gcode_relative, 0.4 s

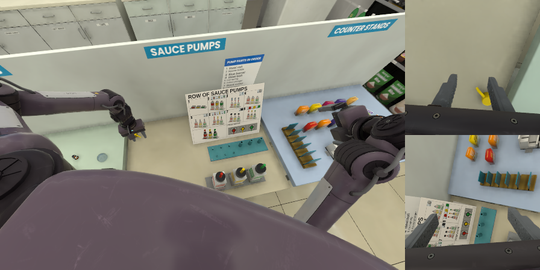R 494 -289 1192, 64 0 -77, -58 -65 -49, 110. L 382 472 881, 0 0 -100, -63 78 0, 48. Base. Camera 119 23 1583, 48 15 -87, 31 -95 0

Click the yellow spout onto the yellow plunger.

T2 G91 G1 X15.4 Y40.4 Z-15.1 A-0.2 B0.1 C15.8 S48.0
